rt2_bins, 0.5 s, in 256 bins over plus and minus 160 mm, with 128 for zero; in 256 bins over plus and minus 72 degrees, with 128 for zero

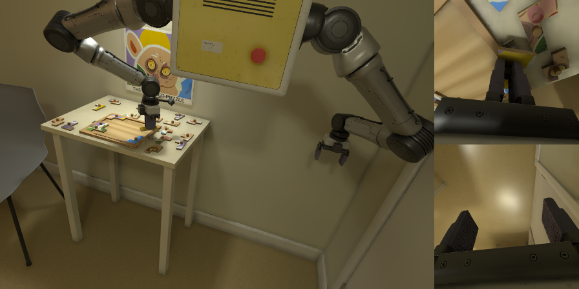R 325 -442 807, 0 0 -100, 0 -100 0, 94. L 228 339 825, 0 0 -100, -74 -68 0, 10. Base. Camera -719 -86 1340, 87 11 -49, 21 -97 14

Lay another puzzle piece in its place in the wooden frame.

0 128 128 128 128 128 128 0 189 216 126 128 128 59 254 128 128 128
